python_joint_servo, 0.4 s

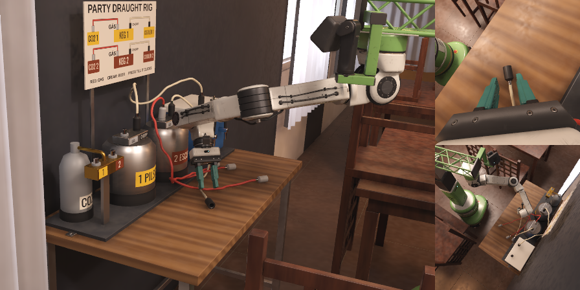R joints -26 82 110 70 -80 -100 17, 815 0 66, -24 47 -85, 89 45 0, 38. Torso joints 425. Camera 590 1581 696, 12 -95 -29, -99 -14 6
arm.servo_j([-0.454, 1.439, 1.915, 1.224, -1.397, -1.740, 0.290])
arm.gripper.move(0.038)
torso.move(0.425)

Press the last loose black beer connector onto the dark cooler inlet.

arm.servo_j([-0.471, 1.399, 1.927, 1.191, -1.377, -1.713, 0.289])
